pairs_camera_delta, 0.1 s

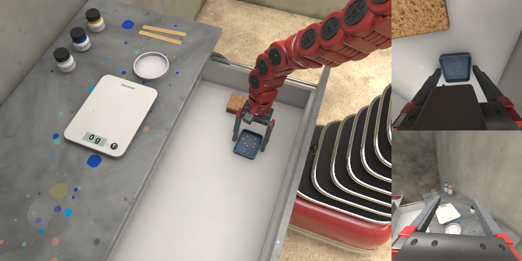R -43 -425 823, -76 60 -25, -63 -60 50, 80. L 163 36 1103, -10 74 67, 90 35 -25, 80. Camera 983, -3 -52 -85

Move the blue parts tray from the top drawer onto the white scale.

R: position x=+0 y=+0 z=+0 rotation rx=+0.0 ry=-0.1 rz=+0.0 | L: position x=+0 y=+0 z=+0 rotation rx=+0.0 ry=+0.1 rz=-0.1 grip=-5
